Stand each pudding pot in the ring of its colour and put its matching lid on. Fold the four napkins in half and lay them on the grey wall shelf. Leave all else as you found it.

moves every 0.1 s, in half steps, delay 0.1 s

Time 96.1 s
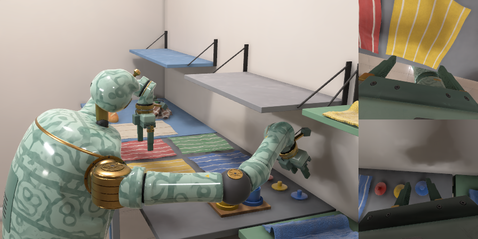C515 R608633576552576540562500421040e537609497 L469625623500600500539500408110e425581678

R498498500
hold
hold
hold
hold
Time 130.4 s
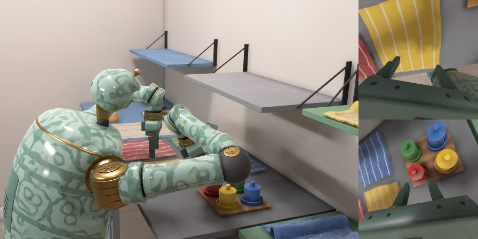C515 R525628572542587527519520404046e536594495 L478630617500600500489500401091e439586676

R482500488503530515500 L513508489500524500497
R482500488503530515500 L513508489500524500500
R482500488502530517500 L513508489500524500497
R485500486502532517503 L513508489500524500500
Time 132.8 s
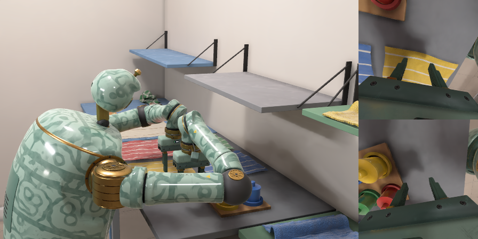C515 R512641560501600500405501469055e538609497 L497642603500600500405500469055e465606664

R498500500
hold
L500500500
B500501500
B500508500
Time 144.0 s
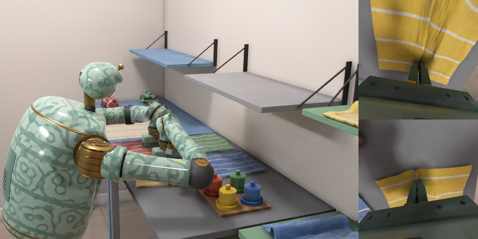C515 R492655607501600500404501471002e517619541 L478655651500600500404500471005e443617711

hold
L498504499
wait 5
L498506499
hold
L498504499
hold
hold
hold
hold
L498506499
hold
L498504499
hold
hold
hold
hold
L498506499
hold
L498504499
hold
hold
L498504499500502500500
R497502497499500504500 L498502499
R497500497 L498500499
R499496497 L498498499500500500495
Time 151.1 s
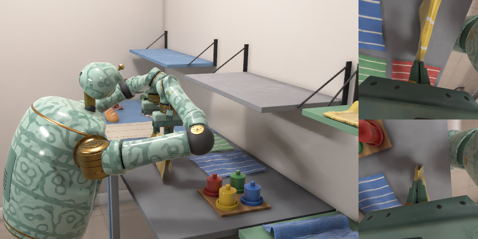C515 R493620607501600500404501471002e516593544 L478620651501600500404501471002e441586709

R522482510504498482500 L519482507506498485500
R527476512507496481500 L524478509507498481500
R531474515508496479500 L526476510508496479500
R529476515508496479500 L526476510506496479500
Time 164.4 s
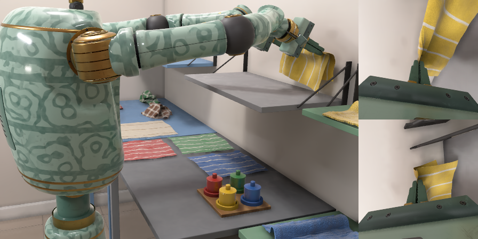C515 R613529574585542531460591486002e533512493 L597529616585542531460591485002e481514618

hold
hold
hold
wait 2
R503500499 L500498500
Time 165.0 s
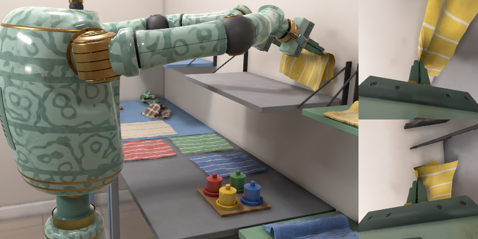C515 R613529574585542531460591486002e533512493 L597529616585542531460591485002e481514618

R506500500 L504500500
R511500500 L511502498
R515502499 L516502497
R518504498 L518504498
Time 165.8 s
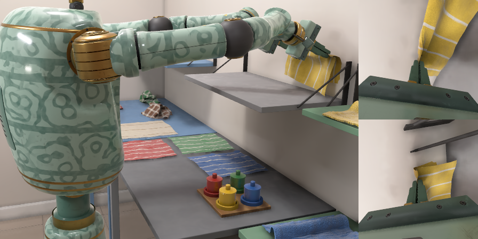C515 R618531573585542531460591486002e533514495 L601531616585542531460591486002e484515610

R485514494 L489514496500502500500
R479514492499504502500 L484514496499504502500
R476516489499504504500 L481514493499504504500
R472514490499504504500 L477514492499504504500
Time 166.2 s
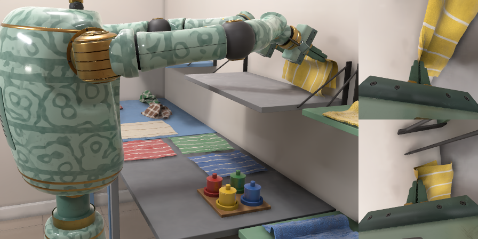C515 R615534572585543529459590486002e533515493 L599534615586543529459590486002e483517615

R469516491499504504500 L476516491499504504500
R470516489499504504500 L477518492498504506500
R472518490498504506500 L479520492498504506500e490502522
R474520488497504508500 L479520492498504506500e487498523
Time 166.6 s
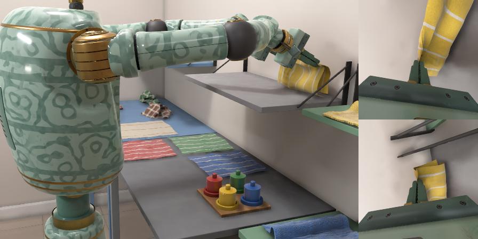C515 R609538570585546526456589486002e534515489 L594538613585546526456589486002e480518621

R474522490497504508500 L479522494498504506500
R475522493497504508500 L479522492497504508500
R475522493497504508500 L481522493497504508500
R476524491497504508500 L481524493499504508500
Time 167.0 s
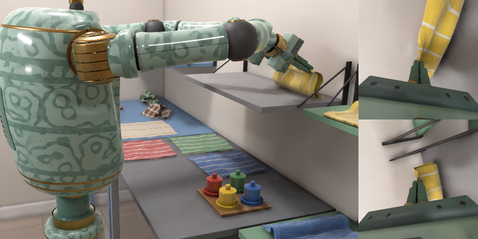C515 R604543568583551523451586486002e534515487 L590543611583551523451586486002e478519625

R476524489497504508500e500498494 L481524493499504508500
R476526491499502508500e500494494 L480524491497504508500
R477524492499502508500e500498494 L479524492497502509500
R479526492497502509500 L481526493498500510500
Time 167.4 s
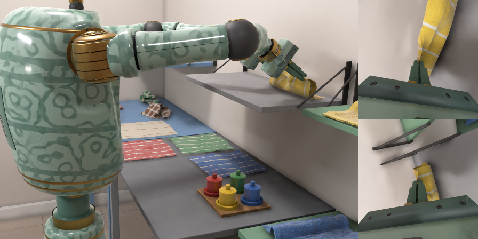C515 R599549566581556520446583486002e534514486 L586549610581556520446583486002e477520628

R479528492497500509500 L481528493498502510500
R481526493498500510500 L483526494499502508500
R481524493498502510500 L483524494499500508500
R483522494497502508500 L483524494497500508500
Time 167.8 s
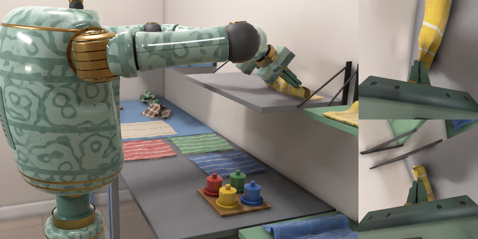C515 R595555564577562519440579485002e534516484 L583555609577561519440579486002e476521629

R485522494497500508500 L485522494497500508500
R487520495500500506500 L489520496497500508500
R491516497500500506500 L491516497500500506500
R492510497 L492510497
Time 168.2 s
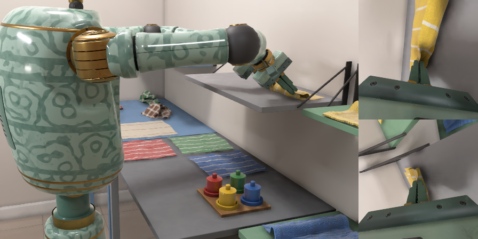C515 R592559563573566518436575485002e535517484 L580559607573566517436575484002e476523630

R494506498 L494506498499500502500
hold
L498500499
hold
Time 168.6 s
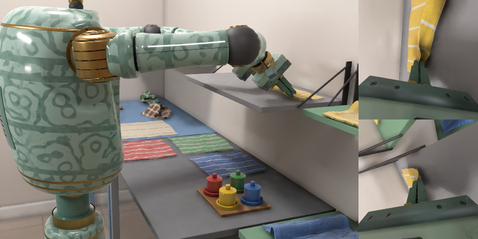C515 R591561563573567517435575484002e535518483 L579561607573567517435575484002e476523630

hold
R498498499499500502500
R498498499499500502510 L498498499500500500510
R498498499500500500507 L498498499502502501506
R496498499 L496498499502502501512
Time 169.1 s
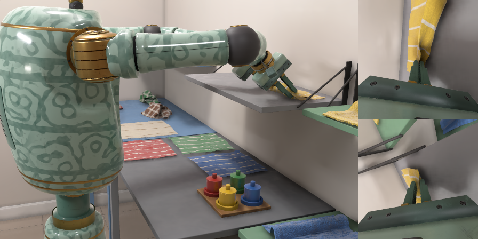C515 R591561563572567517435574484012e535518483 L579561607573567517435575484012e476523630

R496498499500500500506 L496496499500500500500
R496496499500500500512 L496496499500500500506
R494496498 L494496498
R492494497500500500503 L492496497500500500503
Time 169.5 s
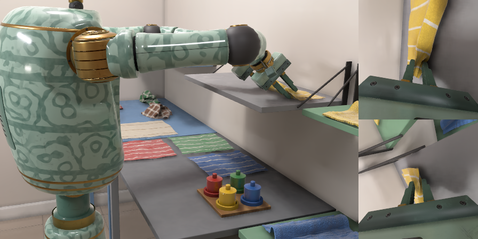C515 R590560563572567517435574484019e535517483 L578560607572567517435574485020e475523630

R489492496 L489492496
R485490494 L485490494
R481488493 L481488493
R479488492500500500503 L479488492
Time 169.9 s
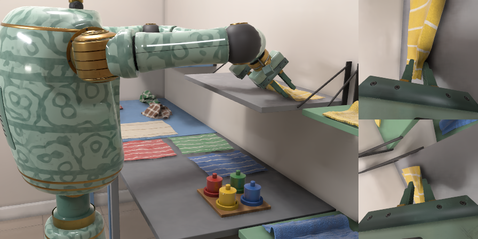C515 R588559562572567517435574484022e535516482 L576559606572567517435574485023e474522632

R477486492 L477486492
R474486490499500502500 L476486491499500502504
R468482488499498504500 L467482490499498504500
R461478485497498508503 L460480487497496508500
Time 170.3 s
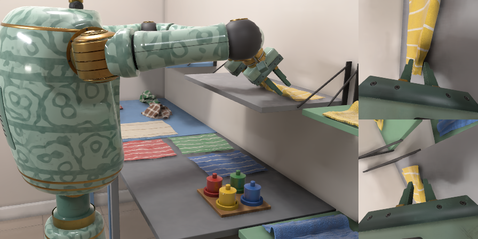C515 R583556560572568517434574484025e535514479 L571556604572567517435574485027e473521634

R452472480496496511500 L451474482498496512500
R443468477496496516500 L442468479496496516503
R437466475496494518500e492466476 L436466476495496519500
R432464475493494519504e490462475 L432466475494494521500
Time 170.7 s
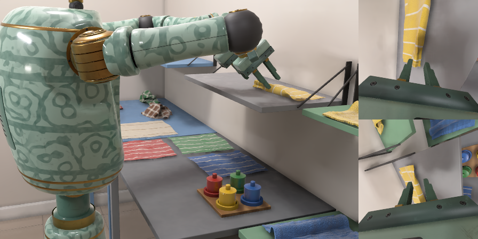C515 R572550556565574518428567481028e534509475 L560550600565574517429568481030e470515637

R432464475492494521500e490464481 L432464475494494521500e488446498
R432464475492494521500 L432464477494494521504
R432464475492494521500 L432464477494494521500
R435466474492494521503 L434466476494494521500
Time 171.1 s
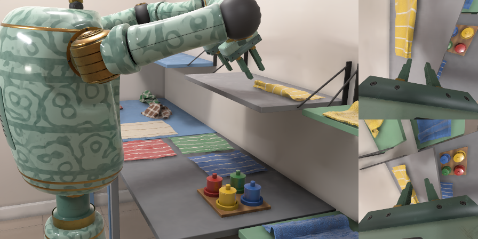C515 R558543551553583517421555474032e532502470 L546543595553583517421556475034e468505637

R441468476494494517500 L440468478495494519500
R447472481494496515500 L447474481496496516500
R462480486496498511500 L462482486496498511500
R477488492497498508500 L477488492497498508500
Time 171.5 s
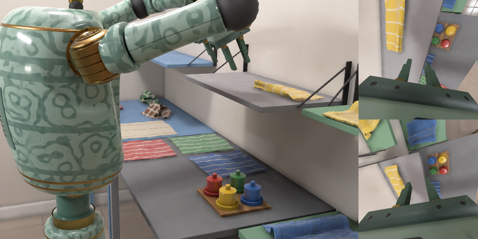C515 R546536546542589515416545470035e530497467 L534537591542589515416545470034e465495636

R491494497 L489494496
R496496499499500502500
L500498500499500502500
L500498500
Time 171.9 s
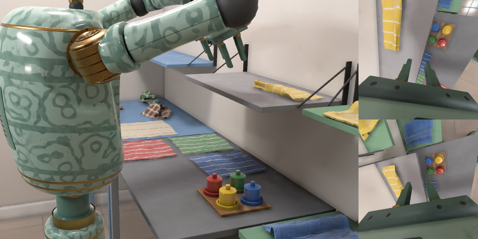C515 R544535546540591514415542469035e529496466 L532536590540590515415543469034e464493636

hold
R500500500
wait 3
R498500499
hold
R500500500
R500500500
B500501500
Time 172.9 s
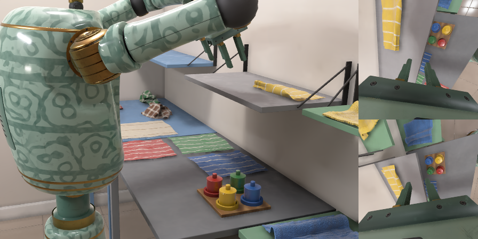C515 R544536546540591514415542469035e529496467 L532536590540591514415542469034e464493636

B500505500
B500511500
B500518500
B500524500
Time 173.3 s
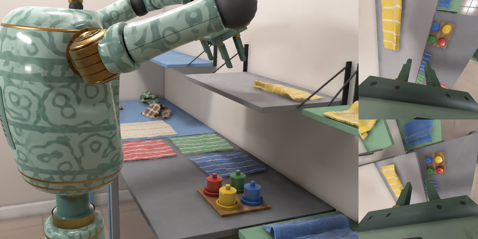C515 R544536547539591515415542469035e528496469 L532536591540591515415542469034e463493638

B500530500
B500534500
B500539500
B500544500
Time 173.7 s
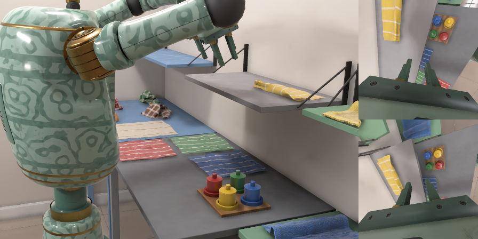C515 R539536559539591514415542469035e523496480 L527536603540591515415542469034e458493649

B500548499
B500551499
B500555500
B500557500
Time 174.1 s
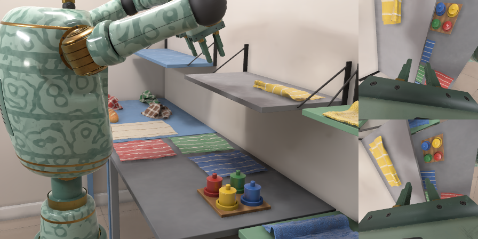C515 R531536577540591514415542469035e515496498 L519536621540591514415542469034e450493667

B500559500
B500560500
B500561500
B500562500
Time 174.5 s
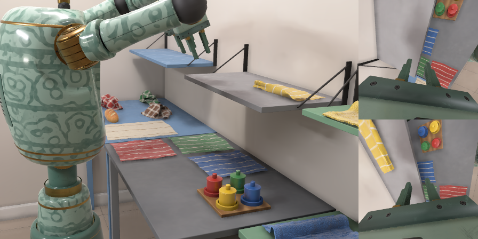C515 R521536601540591514415542469035e505496521 L509536645540591514415542469034e440493690

B500562500
B500561500
B500558500
B500555500
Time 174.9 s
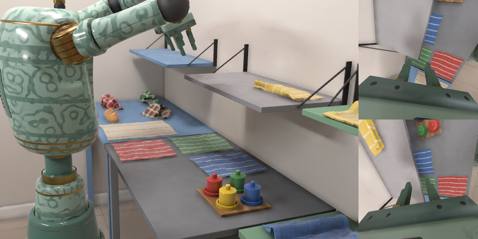C515 R510536625540591514415542469035e495496546 L498536669540591514415542469034e430493715

B500552500
B500549500
B500545500
B500541499
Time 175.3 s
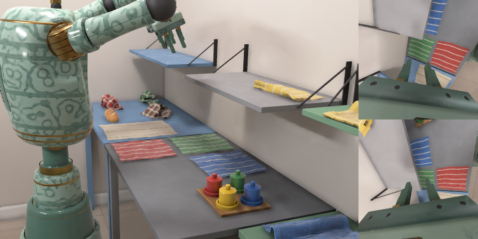C515 R501536646540591514415542469035e486496567 L489536690540591514415542469034e421493736

B500536500
B500531500
B500526500
B500520500
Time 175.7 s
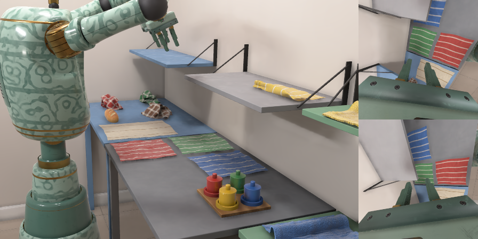C515 R495536661540591514415542469035e480496581 L483536705540591514415542469034e415493750

B500514500
B500507500
hold
hold
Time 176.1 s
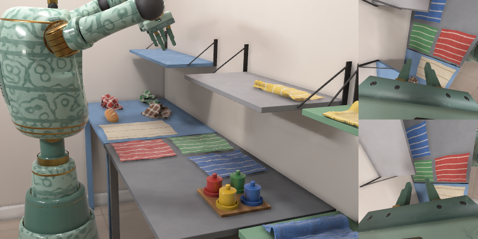C515 R492536667540591514415542469035e477496587 L480536711540591514415542469034e412493756

hold
hold
hold
E500507
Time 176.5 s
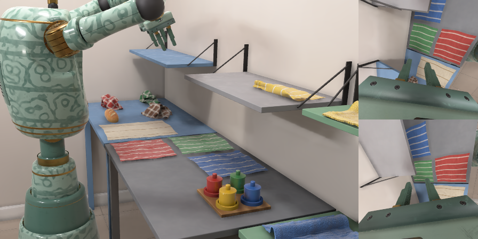C515 R493536666540591514415542469035e477496587 L481536710540591514415542469034e412493756

E500529
E500558
E500580
E500581
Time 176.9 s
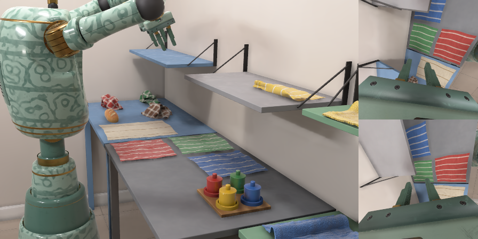C515 R493536666540591514415542469035e477496587 L481536710540591514415542469034e412493756

E500561
hold
hold
hold
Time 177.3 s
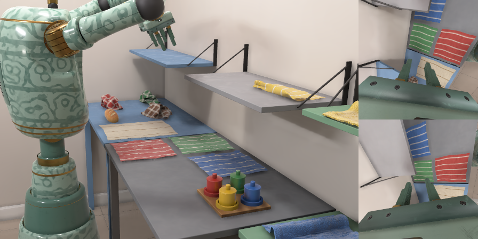C515 R493536666540591514415542469035e477496587 L480536710540591514415542469034e412493756

hold
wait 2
R493506502 L493506502499500502503
R485514505499500502503 L483514505499500502504
R474528512498500506500 L471528511498500506500
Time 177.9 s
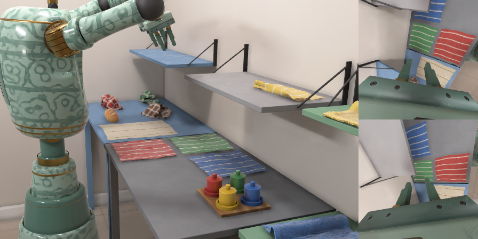C515 R492536666540591514415542469035e477496587 L480536710539591514414542469037e412493756

R466540517497500509504 L458540516497500508500
R456552520496500511500 L447552521496500511500
R451556523496502511500 L442558524496500511503
R449560524496502511500 L441562521495502513500
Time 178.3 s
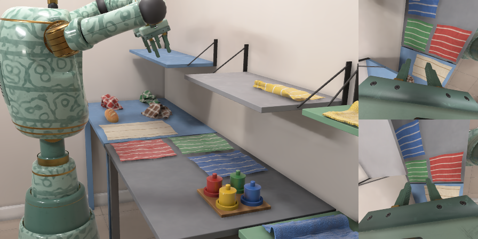C515 R485545670534593512412536468039e479499592 L472545714534593512412537468038e408497762

R451564523495500513500 L441566521495502513500
R460570517495500513500 L449572517495500513500
R468576512498502512503 L462576512496500511500
R477586504498500512500 L475586504498500512500
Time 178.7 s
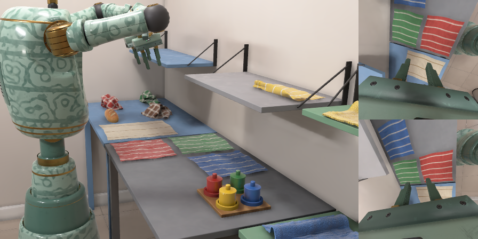C515 R476559674526596509409527468039e481507600 L460559718526596509409528468041e403504770

R485590501496500511500 L485592499498500512500
R490594498496500511500 L491596497496500511500
R492598499498500512500 L491598497496500511500
R491598497498500512500 L491598497496500511500
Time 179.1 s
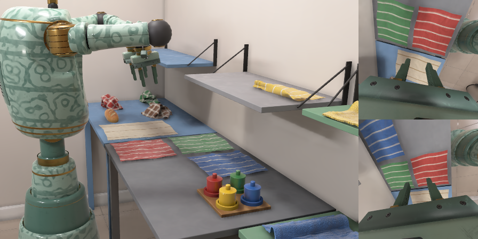C515 R472578675518598506407519468042e483520603 L456579718518598506407519467041e404516772

R491596495496500511500 L493596495496500511500
R492596497496500511500 L492596497497500509500
R492598499497500509500 L492598497497500509500
R492596497498500510500 L492598497497500509500
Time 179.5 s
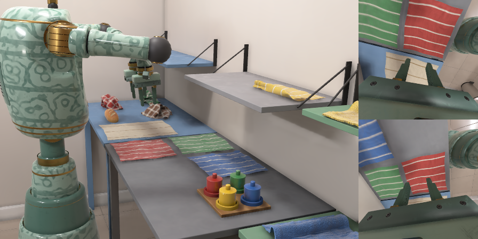C515 R470600674509600503406509467042e482534604 L454600718509600504406510467041e406529770

R492594497498500510500e488554504 L493596495495500509500
R492592497497502508500e486550508 L493590495495500507500
R494584500498502506500e484548509 L495584496498500506500
R496576499 L496578499
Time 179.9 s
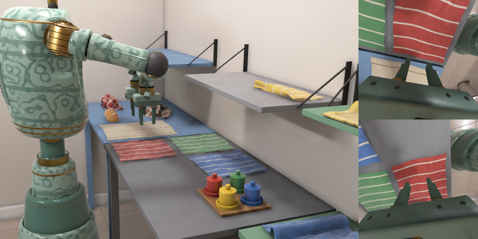C515 R469621674502600500406502467042e480546605 L453621717502600500406502467041e407543767

R498570499501500503500 L498572499
R498562499 L499560497500500500500
R500550500 L500548500
R500534500 L500534500
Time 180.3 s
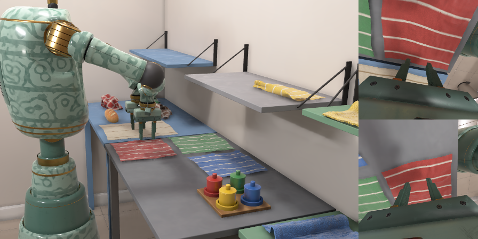C515 R468637674499600500406499467042e476555607 L452637717500600500406500467041e407552763

R500520500 L501522498
R498510499
L500502500
hold
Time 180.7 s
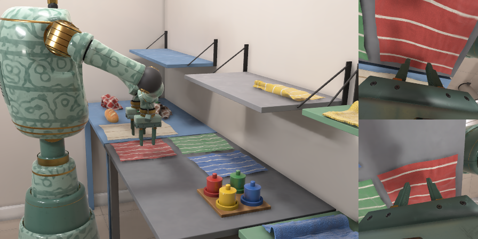C515 R469642674500600500406500467042e474559607 L452642717500600500406500467041e407555761

hold
R500502500 L498502499498500499500
R500508500 L497506501
R503516499 L497514503
R503522497498498499500 L497522503
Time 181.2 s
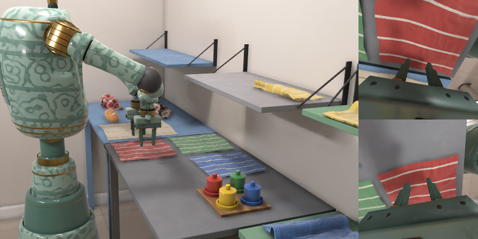C515 R469643674500600500406500467042e474559607 L452643717500600500406500467041e406556761

R503526497 L495526502
R503528499 L495526502
R502526501 L497526501500498500500
R500522500 L498522499
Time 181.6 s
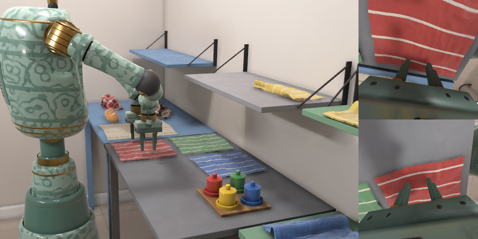C515 R469648673500600499406500466042e472562609 L452648718500600500406500467041e406559760

R501516498 L500516500
R501514498 L498512499
R500510500 L498508499
L500506500
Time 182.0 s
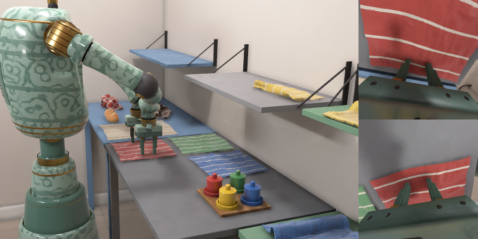C515 R470653673500600499406500466042e471564609 L451652718500600499406500466041e405561759

R500500500 L500502500
hold
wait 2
R498500499 L500500500
R498502499 L500502500
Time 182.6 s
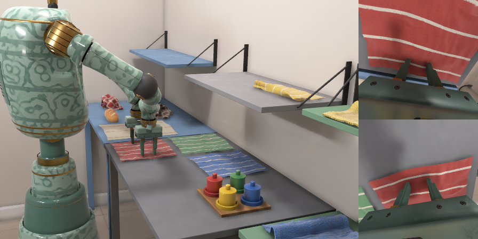C515 R470653673500600499406500466042e471565610 L451653718500600499406500466041e405562758

R500504500 L498504499
R500506500 L498506499
L500506500
R500504500 L500504500
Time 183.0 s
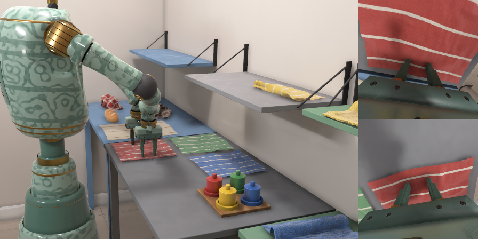C515 R470654673500600499406500466042e470565610 L451654718500600499406500466041e405562758

R500506500 L500506500
hold
R498506499
L500504500
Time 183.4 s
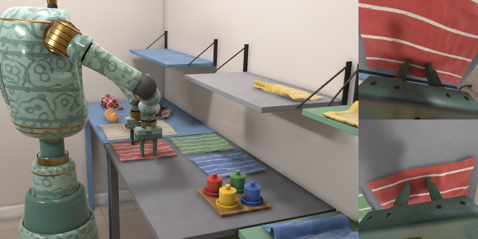C515 R470655673501600499406500466042e470566610 L451655718500600500406500466041e405562758

hold
hold
R498506499502500501500
R500504500503500499500
hold
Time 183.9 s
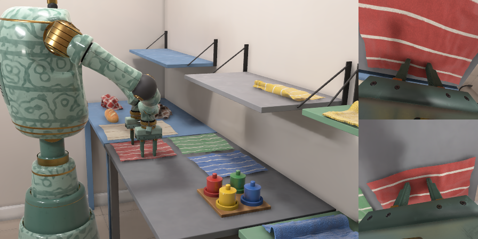C515 R470655673501600500406501466042e470566610 L451655718500600500406500466041e405562758

R498504499500500500500
hold
hold
R500506500
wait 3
R498504499500500500492 L500506500500500500494
